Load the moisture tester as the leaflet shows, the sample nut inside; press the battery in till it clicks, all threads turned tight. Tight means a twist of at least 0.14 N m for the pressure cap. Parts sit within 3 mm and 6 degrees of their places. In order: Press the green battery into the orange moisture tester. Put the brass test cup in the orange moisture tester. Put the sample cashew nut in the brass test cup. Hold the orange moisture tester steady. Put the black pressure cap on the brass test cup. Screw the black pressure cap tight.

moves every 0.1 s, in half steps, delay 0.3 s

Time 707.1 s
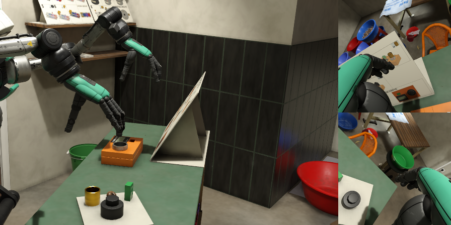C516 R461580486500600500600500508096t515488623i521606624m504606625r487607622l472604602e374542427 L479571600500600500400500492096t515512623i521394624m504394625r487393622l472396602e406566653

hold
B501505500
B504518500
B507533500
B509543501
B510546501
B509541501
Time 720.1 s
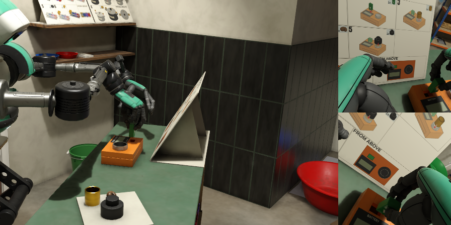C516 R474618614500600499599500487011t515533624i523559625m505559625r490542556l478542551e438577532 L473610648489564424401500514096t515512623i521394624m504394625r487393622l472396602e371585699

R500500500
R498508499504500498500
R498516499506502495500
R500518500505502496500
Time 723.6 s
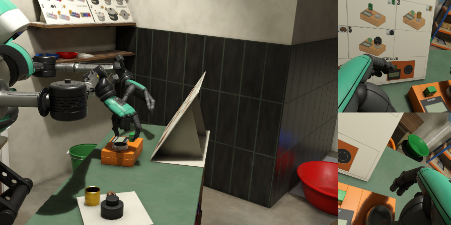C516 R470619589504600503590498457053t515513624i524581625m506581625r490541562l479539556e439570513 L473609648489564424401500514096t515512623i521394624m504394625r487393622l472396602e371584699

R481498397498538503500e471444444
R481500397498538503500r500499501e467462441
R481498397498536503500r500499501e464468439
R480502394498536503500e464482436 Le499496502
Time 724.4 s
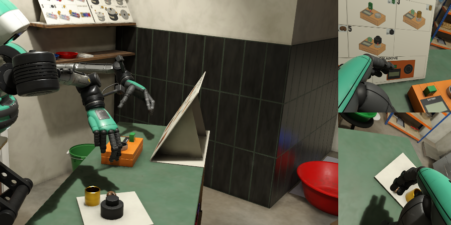C516 R462619544502600501556499417055t515512624i524581625m506582625r490540566l478539559e427550484 L473610648489564424401500514096t515512623i521394624m504394625r487393622l472396602e371584700

R485508415498530503500
R487514438498522503500
R493516461499514502500
R498510482
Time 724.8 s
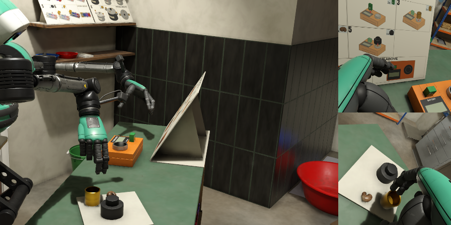C516 R458619522501600501532500405055t515512624i524581625m506582625r490540566l478539559e417552470 L473609648489564424401500514096t515512623i521394624m504394625r487393622l472396602e371584700

hold
hold
hold
hold
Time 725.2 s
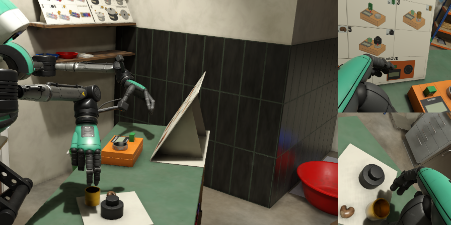C516 R456622513500600500521500402055t515512624i524581625m506582625r490540566l478539559e413556464 L473610648489564424401500514096t515512623i521394624m504394625r487393622l472396602e371584700

R500508500
R500520500
R500534500
R501542498
R500536500e508508506
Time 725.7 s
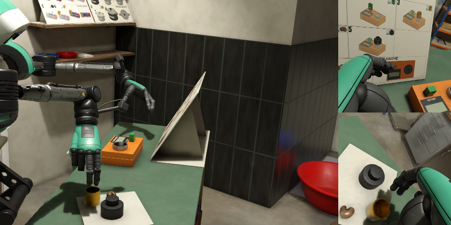C516 R456622513500600500521500402055t515512624i524581625m506582625r490540566l478539559e413556464 L473609648489564424401500514096t515512623i521394624m504394625r487393622l472396602e371584700

R500524500e507502507
R500512500
hold
hold
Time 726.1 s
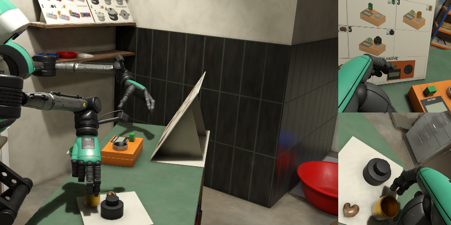C516 R457631512500600500521500402055t515512624i524581625m506582625r490540566l478539559e415559465 L473610648489564424401500514096t515512623i521394624m504394625r487393622l472396602e371584700

hold
Rt500506501i500495500m500495500
hold
Rt500505500i500495500m500495500
Rt500504500i500495500m500495500
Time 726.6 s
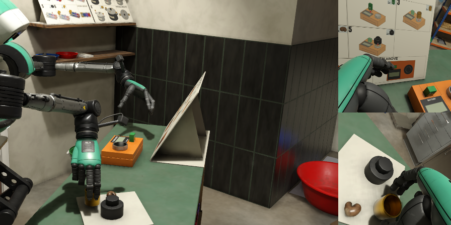C516 R457632512500600500521500402055t515512624i524581625m506582625r490540566l478539559e415559465 L473609648489564424401500514096t515512623i521394624m504394625r487393622l472396602e371584700

Rt500504500i500495500m500495500
Rt500504500i500495500m500495500
Rt500499500i500495500m500495500
Rt500499500i500499500m500498500
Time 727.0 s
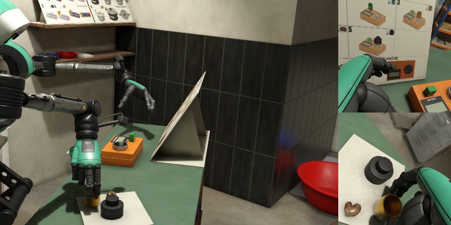C516 R457632512500600500521500402042t515518624i524575625m506576625r490540566l478539559e415559465 L473610648489564424401500514096t515512623i521394624m504394625r487393622l472396602e371584700

Rt500507499i500497499m500498499r500500499
Rt501516497i499496499m500496498r500500497l501500498
Rt501521495i499493498m500494497
Rt501518496m500493498r500500497l501501497
R500490500i499490498m500491498r500500497
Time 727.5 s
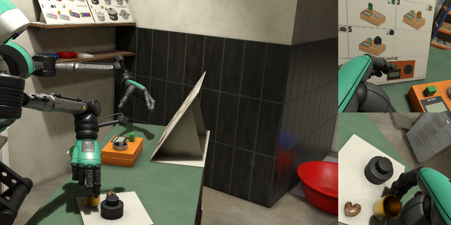C516 R457632512500600500521500402037t515519625i524571625m506571625r490540566l478539559e415559465 L473610648489564424401500514096t515512623i521394624m504394625r487393622l472396602e371584700

R499476502l501500498
R500454507r500500497l500500498
R502430518498496499500
R505424539498488499500t502517496i499491498r500501497l500500498
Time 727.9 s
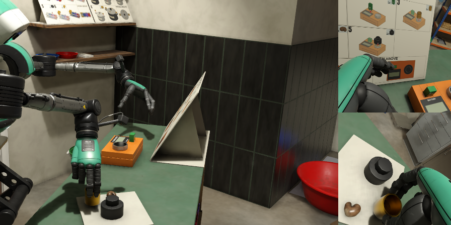C516 R457631512500600500521500402035t515522624i524571625m506571625r490540562l479540556e415559465 L473610648489564424401500514096t515512623i521394624m504394625r487393622l472396602e371584700

R506434565499482502500e521448544
R510452584499478502500r500501498l500501498e531438565
R512472596500474500500e535452573
R512488600502472501500e533458579
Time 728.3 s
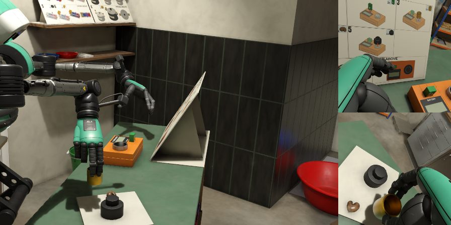C516 R457617519501600499527499404034t515522624i524571625m506571625r490540559l479540554e415554467 L473609648489564424401500514096t515512623i521394624m504394625r487393622l472396602e371584700

R512496600502472501500r500501499l500501499e531466582
R513496598501470498500e529480578
R512498600501470498500e529494575
R513500601502472501500t501517496r499501499e526498576
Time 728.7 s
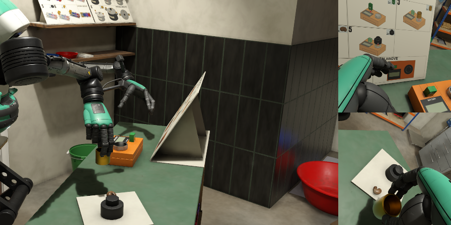C516 R460612540500600499545499411034t516522624i524571625m506571625r490541557l478541552e422543483 L473610648489564424401500514096t515512623i521394624m504394625r487393622l472396602e371584700

R513500601502472501500e521502575
R513500601501470498500e517504575
R513500598501472498500
R512500593503474499500
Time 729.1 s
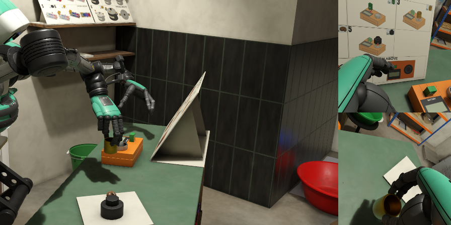C516 R462612562499600498563499423034t516522624i524571625m506571625r490542556l478542551e429540500 L473610648489564424401500514096t515512623i521394624m504394625r487393622l472396602e371584700

R509504589503474499500
R509510572501478498500
R508514549501486498500
R505512525503492499500
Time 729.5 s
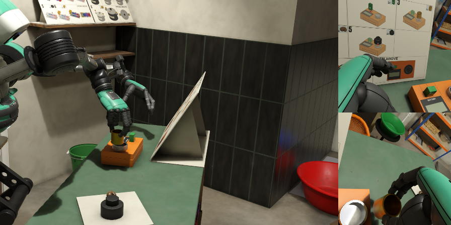C516 R465612583499600499578500438034t516522624i524571625m506571625r490542556l478542551e432542516 L473609648489564424401500514096t515512623i521394624m504394625r487393622l472396602e371584700

hold
R500500500
hold
hold
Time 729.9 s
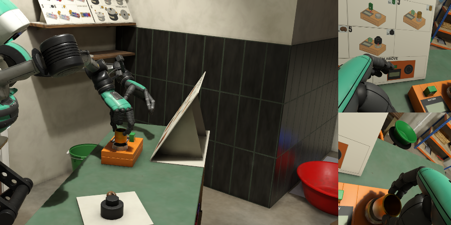C516 R466615593499600499584500445034t516522624i524571625m506571625r490542556l478542551e433545525 L473610648489564424401500514096t515512623i521394624m504394625r487393622l472396602e371584700

R499506502498500499500
R497512501496500499500
R497516501
R498516499
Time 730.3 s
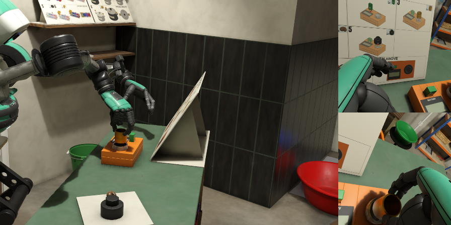C516 R466615593500600499584500445034t516522624i524571625m506571625r490542556l478542551e433545525 L473610648489564424401500514096t515512623i521394624m504394625r487393622l472396602e371584700

R500520500
R498524499
R498524499
R500522500
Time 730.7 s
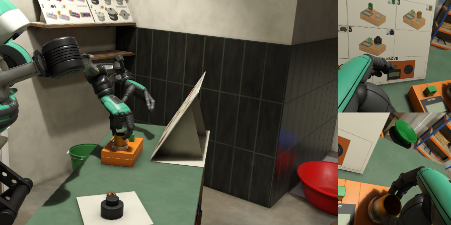C516 R466619593500600497584499445034t516522624i524571625m506571625r490542556l478542551e434547526 L473610648489564424401500514096t515512623i521394624m504394625r487393622l472396602e371584700

R500512500
hold
hold
hold
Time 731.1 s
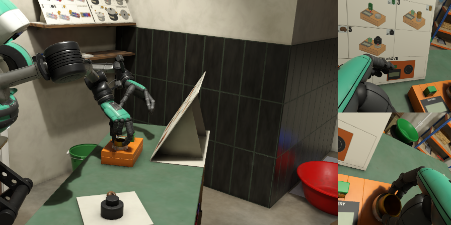C516 R466625593500600497584499445034t516522624i524571625m506571625r490542556l478542551e435549527 L473610648489564424401500514096t515512623i521394624m504394625r487393622l472396602e371584700

R500500500t500513498i499493499m500493498
Rt500504499i500498499m500498499
R498498499t500499500i500501500m500501500
R499494497t500499500i500502500m500502500
R500484490500504500500t500499500i500502500m500502500
R501474477500510500500t500498500i500503500m500503500
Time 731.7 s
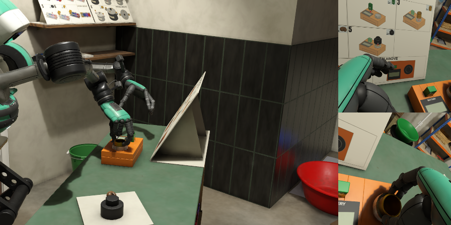C516 R466625593500600497584499445035t515521624i524571625m506571625r490542556l478542551e435550527 L473609648489564424401500514096t515512623i521394624m504394625r487393622l472396602e371584700

R502474443500522500500t500495500i500506500m500506500r500499501l500499501
R503480415501534498500m500506500r501497503l500498504e497484444
R502490397500542500500r500498506l500499503e495486433
R503496393500546500500l501498503e494494431
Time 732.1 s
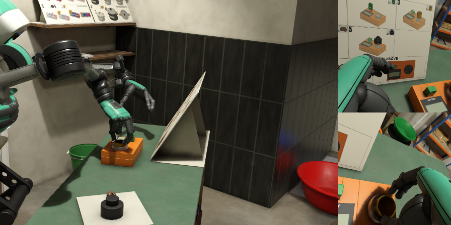C516 R466622590500600497582499443040t515519624i524574625m506574625r490542556l478542551e434548525 L473610648489564424401500514096t515512623i521394624m504394625r487393622l472396602e371584700

R504498391500546500500i499501500r500500503l501498503e492500427
R502500390500546500500r500500502l501499503e488500426
R502500390500546500500r500500502e484502428
R502500390500544500500r500500502l501500502e481506429
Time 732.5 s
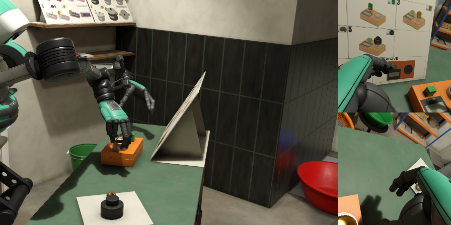C516 R466619570500600499562499421050t515514624i524579625m506579625r490540561l478540555e434546511 L473609648489564424401500514096t515512623i521394624m504394625r487393622l472396602e371584700

R503504393499544502500r500500502e479508432
R502508397499542502500r500500502l500500501e477508438
R503520407500540500500l500501501
R501528421500534500500
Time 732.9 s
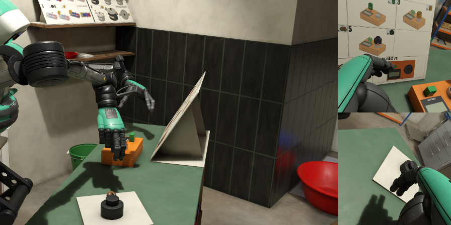C516 R467619546500600500532500405050t515514624i523579625m506580625r490540564l479539558e430547494 L473610648489564424401500514096t515512623i521394624m504394625r487393622l472396602e371584700

R502536448498522499500
R501534477498510499500
R500520493
hold
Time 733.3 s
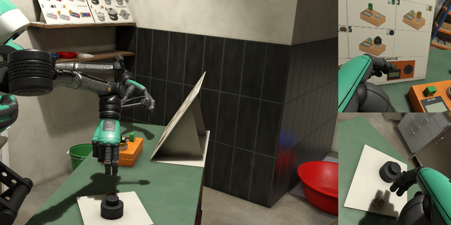C516 R468623526500600501503501400050t515514624i523579625m506580625r490540566l479539559e425550482 L473609648489564424401500514096t515512623i521394624m504394625r487393622l472396602e371584700

hold
hold
hold
hold
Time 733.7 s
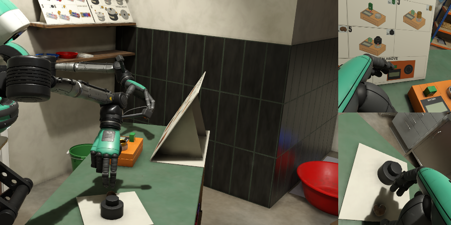C516 R468628522500600500499500400050t515514624i523579625m506580625r490540566l479539560e426552481 L473610648489564424401500514096t515512623i521394624m504394625r487393622l472396602e371584700

R501498503
hold
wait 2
R500512500t500505500i500495500m500495500
R498524499
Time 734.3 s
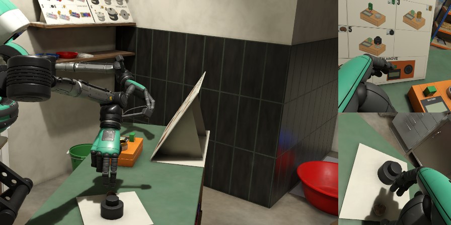C516 R468627523501600500499500400050t515514624i523579625m506580625r490540566l479539560e426552481 L473610648489564424401500514096t515512623i521394624m504394625r487393622l472396602e371584700

R498536499t500505500i500495500m500495500
R499546502i500499500m500499500e510514510
R499542502t500508499i500497500m500496499r500501499l500500499e509510511
R500528500t500501500i500499500m500499500r500501500l501500500
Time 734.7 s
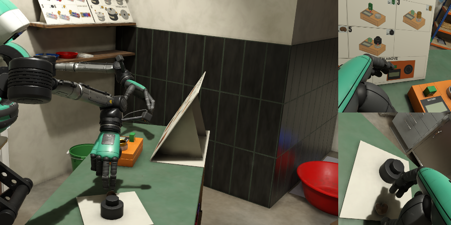C516 R468631523500600500499500400042t515518624i523575625m506575625r490540566l479539560e426553481 L473610648489564424401500514096t515512623i521394624m504394625r487393622l472396602e371584700

R498514499t500507499i500496499m500496499r500500499l500500499
Rt500497500i500501500m500501500r500500501l500500501
hold
Rr500500501
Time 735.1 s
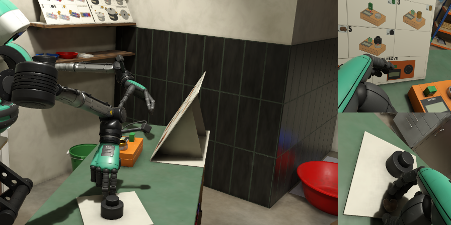C516 R468639523500600500499500400035t515523624i523573625m506573625r490541565l479539559e428556483 L473610648489564424401500514096t515512623i521394624m504394625r487393622l472396602e371584700

R500500500501500503500t500502501i500499501m500498501
Rt500504500i500496500m500496500
R500502500500500500500t500505500m500496500
Rt500505500i500494500m500495500
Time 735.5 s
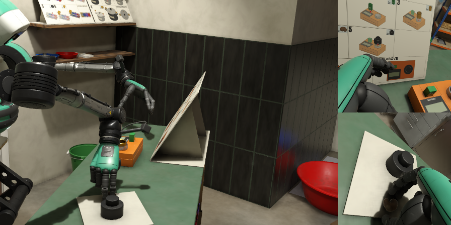C516 R468639523500600500499500400037t515521624i523572625m506573625r490540566l479539560e428556483 L473609648489564424401500514096t515512623i521394624m504394625r487393622l472396602e371584700

Rm500496500
Rt500499500i500495500m500495500
Ri500493500m500495500
Rm500495500
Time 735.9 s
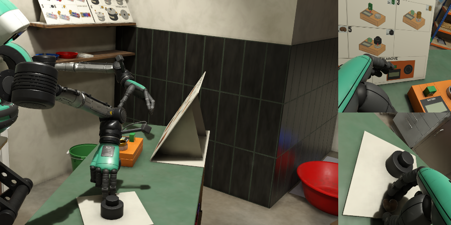C516 R468639523500600499499499400028t515525625i524569626m506568625r490540566l479539560e428556483 L473609648489564424401500514096t515512623i521394624m504394625r487393622l472396602e371584700

Ri500493499m500495500
Ri500492499m500495500
Ri500493499m500495500
Ri500495500m500495500
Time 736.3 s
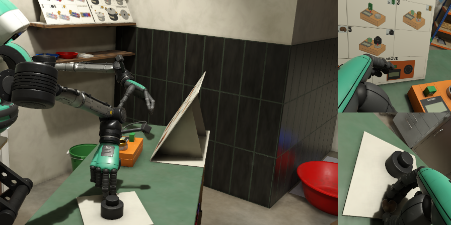C516 R468639523500600499499499400024t515524624i524565626m506562625r490540566l479539560e428556483 L473609648489564424401500514096t515512623i521394624m504394625r487393622l472396602e371584700

Ri500494500m500495500
Ri499494500m500495500
Rm500495500
Rt500508499i499497499m500499499r500500499l500500499
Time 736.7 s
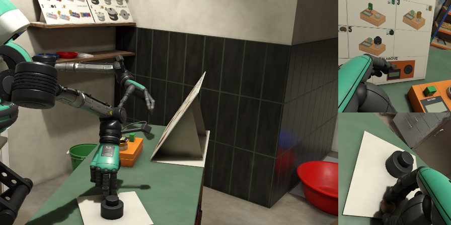C516 R468639523500600499499499400018t515524624i524558626m506556626r490540566l479539560e428556483 L473609648489564424401500514096t515512623i521394624m504394625r487393622l472396602e371584700

R502502501t500512498i499497498m500499498r500500497l501500497
R501488503i499497498
R499468504t501511498i499494498m500495498r500500497l501500497
R499442512500494500500t501507499m500496499r500500497l500500498
